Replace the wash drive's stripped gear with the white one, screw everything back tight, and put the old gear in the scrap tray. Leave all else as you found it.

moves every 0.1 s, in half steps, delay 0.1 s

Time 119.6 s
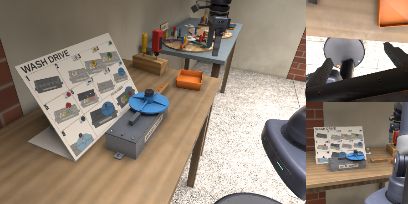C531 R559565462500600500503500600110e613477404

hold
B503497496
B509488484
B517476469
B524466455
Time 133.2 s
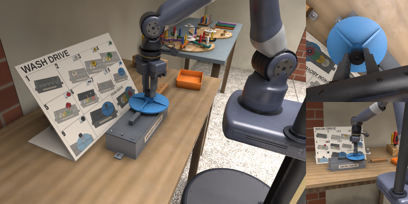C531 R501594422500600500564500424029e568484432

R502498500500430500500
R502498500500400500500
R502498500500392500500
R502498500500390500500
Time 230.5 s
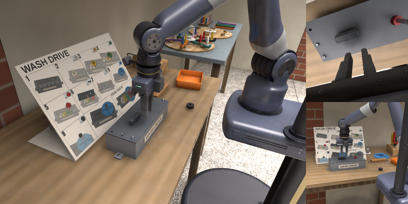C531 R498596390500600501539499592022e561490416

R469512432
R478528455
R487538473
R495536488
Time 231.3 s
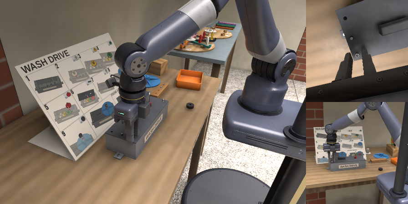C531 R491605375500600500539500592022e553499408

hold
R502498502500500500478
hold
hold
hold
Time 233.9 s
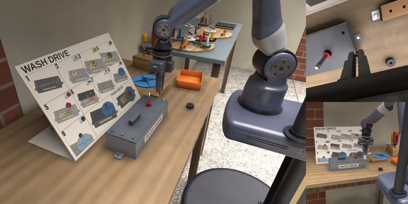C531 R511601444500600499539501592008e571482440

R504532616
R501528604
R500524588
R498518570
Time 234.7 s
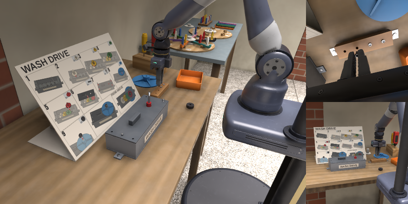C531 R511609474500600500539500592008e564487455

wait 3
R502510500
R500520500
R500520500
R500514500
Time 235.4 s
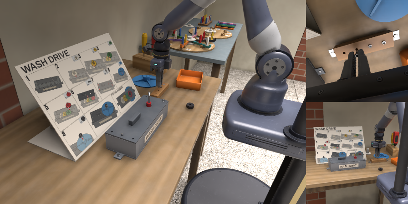C531 R511611474500600500539500592008e563488455

R502510498
R502510500
R502512500
R502514500
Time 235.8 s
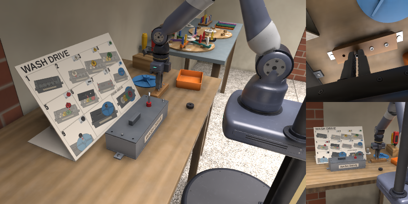C531 R511615474500600500539500592008e560490456

hold
R502502500
hold
hold
R502498500500500500514
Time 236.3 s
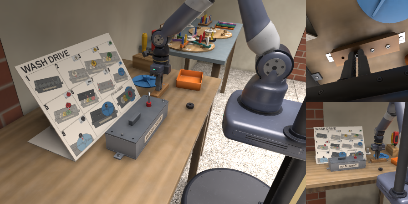C531 R511616474500600500539500592008e559491456

hold
hold
hold
R500496500
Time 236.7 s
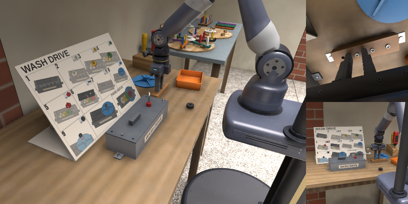C531 R511616474500600500539500592022e560491456

R500482500
R502464496
R505452482
R506448464
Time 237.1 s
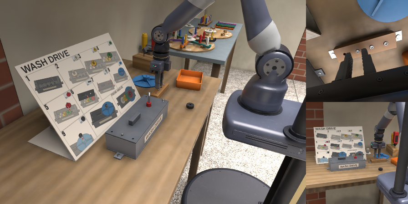C531 R511610472500600500539500592022e564487454

R505452440
R508460420
R509466404
R509470398
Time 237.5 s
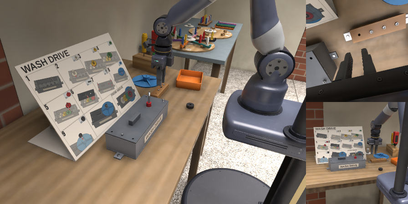C531 R513601456500600500539500592022e572482445

R509474402
R510482412
R508494430
R505508446
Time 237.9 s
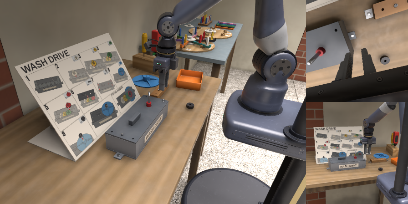C531 R515597437500600501539499592022e576480437

R504524464
R503534478
R503530490
R502524498
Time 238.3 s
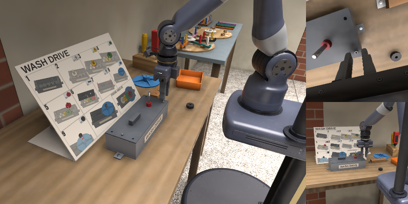C531 R515602431500600500539500592022e573481435

R500512502
hold
R502500500
hold
hold
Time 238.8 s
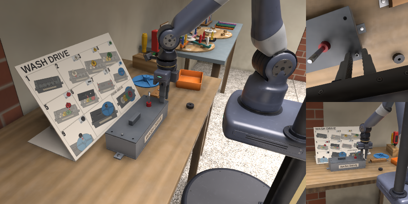C531 R515605431500600500539500592022e570482435

hold
R502498502500500500478
hold
hold
hold
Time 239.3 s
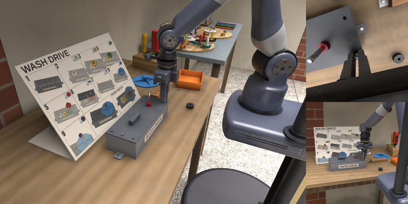C531 R515605431500600500539500592008e570482435

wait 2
R500498500
R500494500
R500484500
R500472500
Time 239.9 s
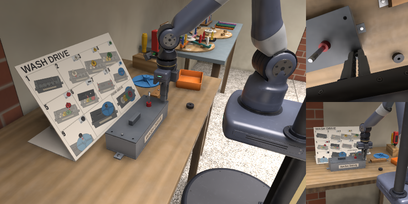C531 R515603431500600500539500592008e571482435

R502464506
R499462514
R497472526
R494488542
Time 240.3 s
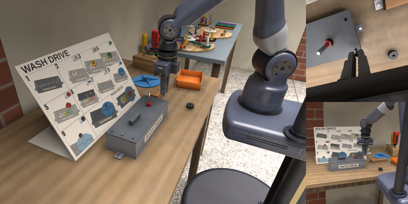C531 R514596434500600500539500592008e576480436

R491506560
R488522573
R488534581
R486540585
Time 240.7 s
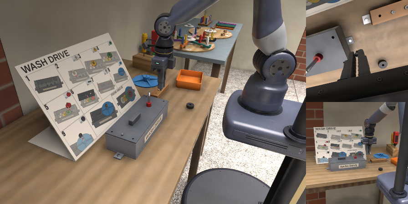C531 R512600449501600499539500592008e571482442

R486538579
R488532570
R493524554
R496516538
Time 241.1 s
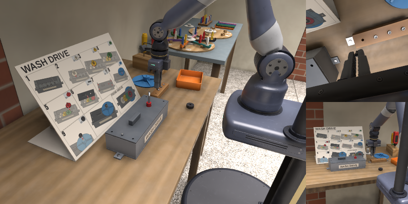C531 R509608464500600500539500592008e564487450

R497510522
hold
R500500502
hold
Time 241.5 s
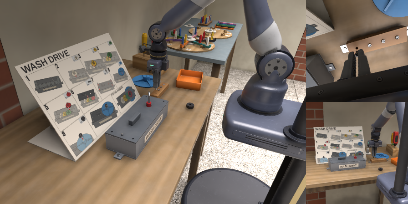C531 R508609467500600500539500592008e563488451

hold
R502510500
R502520500
R502520500
R502512500
R502510500
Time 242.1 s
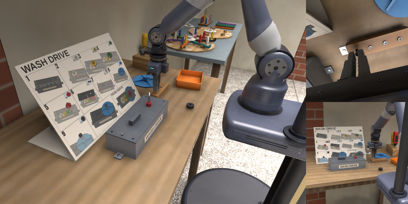C531 R508613467500600500539500592008e560489452

R502510500
R502512500
R502514500
hold
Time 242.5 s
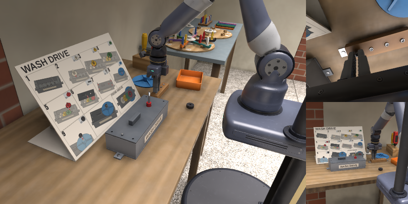C531 R508616467500600500539500592008e558491453

R502502500
hold
hold
R500500500500500500540
R500500500500500500540
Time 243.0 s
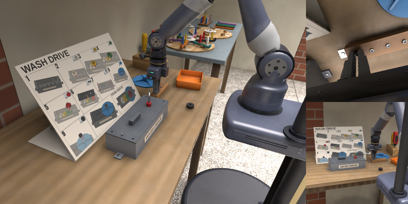C531 R508617467500600500539500592010e558491453

R502498500500500500540
R502498500500500500540
R502498500500500502540
R502500500500500502537
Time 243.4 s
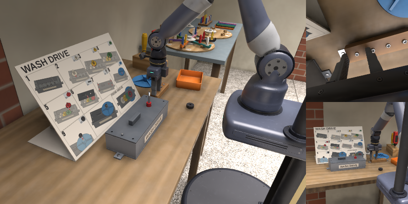C531 R508616466500600500539500592045e558491452

R504500504500500500500
hold
hold
hold
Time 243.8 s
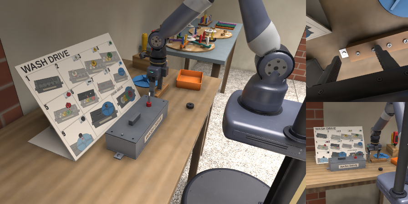C531 R508616467500600500539500592074e558491453

R502492500
R500472496
R497450482
R492438464
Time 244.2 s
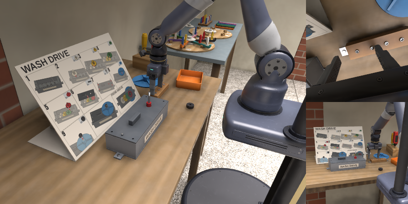C531 R508610465500600500539500592074e562488451

R485436439
R478442415
R473452396
R472460386
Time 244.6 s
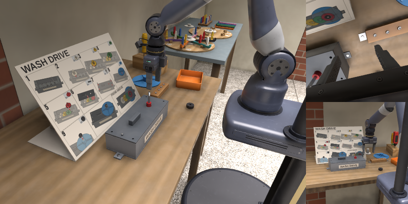C531 R503598447500600500539500592074e567484441

R472466382
R470468382
R470472382
R472474384
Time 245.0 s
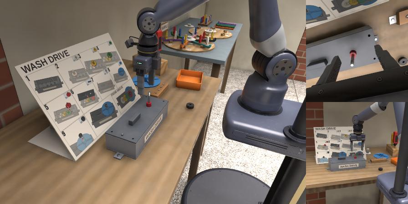C531 R497591421500600500539500592074e566485431

R475484395
R479500411
R481518433
R488534453
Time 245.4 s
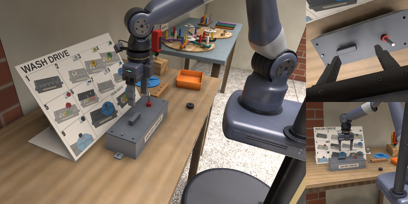C531 R492591401500600500539500592074e561489423

R493548472
R499558488
R500554496
R502538500
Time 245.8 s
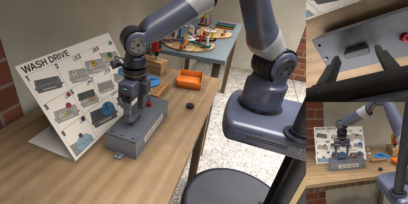C531 R491602397500600500539500592074e555493419

R502522502
hold
hold
hold
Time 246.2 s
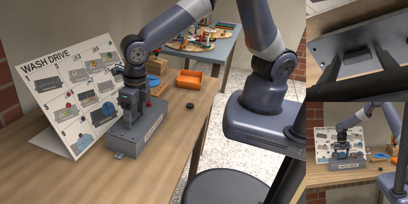C531 R491605397500600500539500592074e554495419

R502498500500500500460
R502498500500500500460
R502500502500500500460
R502500502500500500460
R502498502500500500460
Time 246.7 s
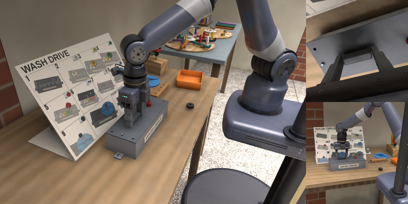C531 R491605397500600500539500592056e554495419

R502498500500500500490
R502492502500500500490
R502482502500500500490
R502470502
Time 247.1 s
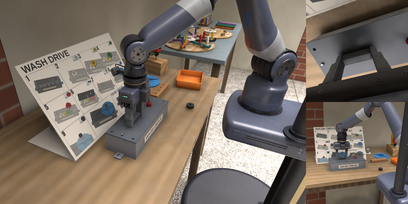C531 R491605397500600500539500592055e555494419

R502466500
R500456500
R502442502
R502430502
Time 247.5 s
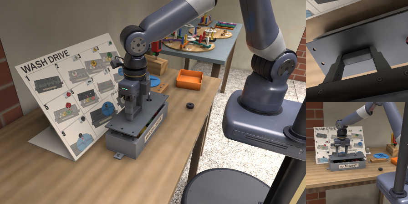C531 R491596397500600500539500592055e559491421

R502424500
R505428490
R511446479
R518468463
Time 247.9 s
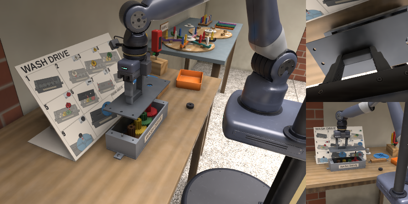C531 R491581395500600500539500592055e564487421

R523490447
R530510429
R536532416
R539550408
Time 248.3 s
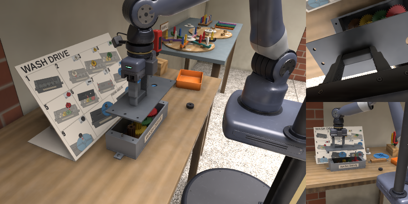C531 R497581382500600500539500592055e566488415

R539562408
R536574416
R529582433
R522584453
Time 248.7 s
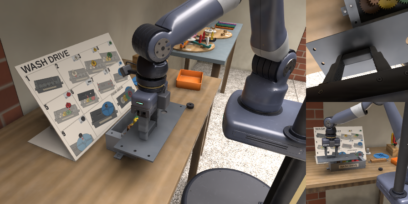C531 R505596362500600500539500592055e562494403

R513578477
R504566494
R502548500
R500528502
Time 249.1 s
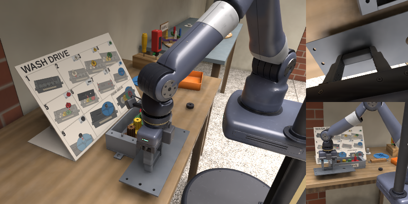C531 R507613357500600500539500592055e558501398

R502512502
hold
hold
hold
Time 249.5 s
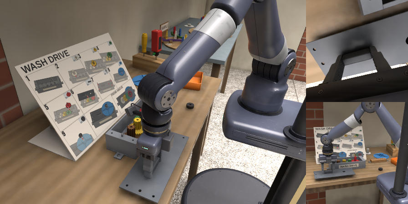C531 R507616357500600500539500592055e557501397

R502508502
R502518502
R502520502
R500516502
R500510502
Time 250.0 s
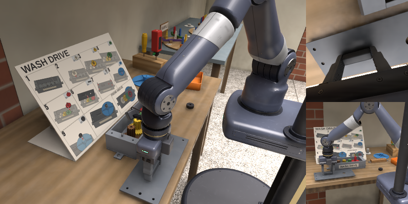C531 R507620358500600500539500592055e555504396

R502506500
hold
R502500502
hold
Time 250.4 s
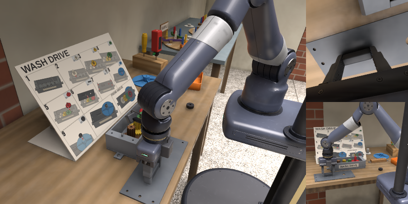C531 R507621357500600500539500592055e555504396

hold
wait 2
R502500500500500500511
hold
hold
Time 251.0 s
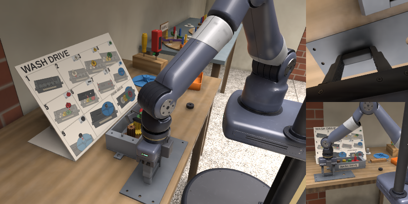C531 R507621357500600500539500592066e555504396

hold
R500488502
R502468502
R502450508500496500500
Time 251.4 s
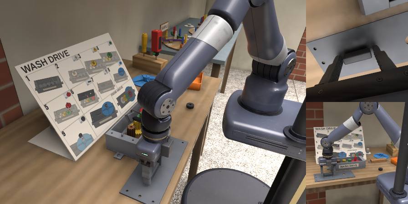C531 R507618357500600500539500592066e556503397

R499442520500486500500
R498444542500472500500
R497450566500454500500
R494460586500440500500
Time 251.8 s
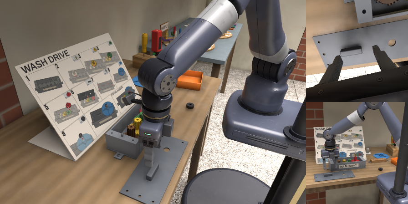C531 R506606366500600500518500598066e560495404

R493470600500432500500
R493474606502428500500
R493476606502426500500
R492476608500424500500
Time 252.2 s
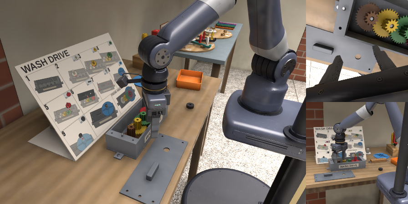C531 R504601389500600500465500594066e564488417

R492476608500424500500
R493478606502426500500
R495482598502430500500
R496494584502440500500
